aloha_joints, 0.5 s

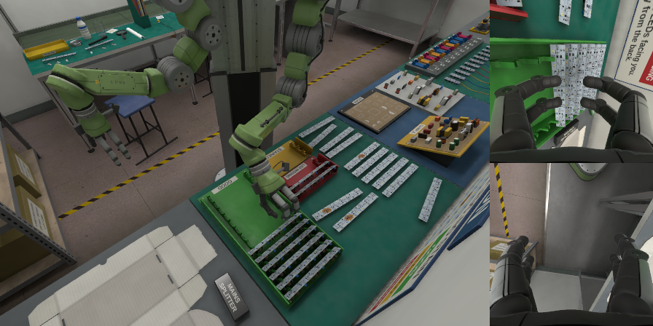R joints 55 -33 74 73 117 151 15, 277 -476 152, 0 0 -100, 67 74 0, 126, tips 18 -74 147, 18 74 147, -18 74 147, -18 -74 147. L joints -35 -1 16 86 108 101 38, 535 78 73, 57 40 -72, 59 42 69, 28, tips 18 23 130, 18 -21 130, -18 -21 130, -18 22 131. Torso joints 756. Base. Camera 914 -38 736, -67 1 -74, 7 100 -4
[-0.610, -0.026, 0.281, 1.494, 1.884, 1.762, 0.659, 0.22, 0.018, 0.023, 0.130, 0.018, -0.021, 0.130, -0.018, -0.021, 0.130, -0.018, 0.022, 0.131, 0.955, -0.578, 1.294, 1.273, 2.049, 2.634, 0.260, 1.00, 0.018, -0.074, 0.147, 0.018, 0.074, 0.147, -0.018, 0.074, 0.147, -0.018, -0.074, 0.147, 0.756, 0.000, 0.000, 0.000]

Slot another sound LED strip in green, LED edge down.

[-0.189, -0.238, 0.427, 1.723, 2.190, 1.926, 0.134, 0.22, 0.018, 0.022, 0.131, 0.018, -0.022, 0.131, -0.018, -0.022, 0.131, -0.018, 0.022, 0.131, 0.954, -0.575, 1.292, 1.271, 2.049, 2.633, 0.261, 1.00, 0.018, -0.074, 0.147, 0.018, 0.074, 0.147, -0.018, 0.074, 0.147, -0.018, -0.074, 0.147, 0.756, 0.000, 0.000, 0.000]
